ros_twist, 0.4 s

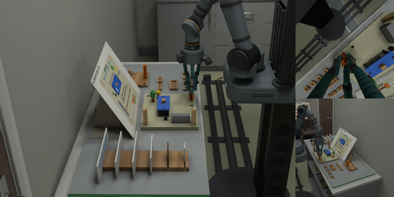R 301 19 93, 0 0 -100, -3 100 0, 22. Base. Camera 334 1670 958, 9 -87 -48, -100 -8 -4

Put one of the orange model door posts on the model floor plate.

twist: {linear: {x: 0.000, y: 0.000, z: 0.000}, angular: {x: 0.00, y: 0.00, z: 0.00}}
gripper: {position: 0.037}
cmd_vel: {linear: {x: 0.000, y: 0.000}, angular: {z: 0.000}}
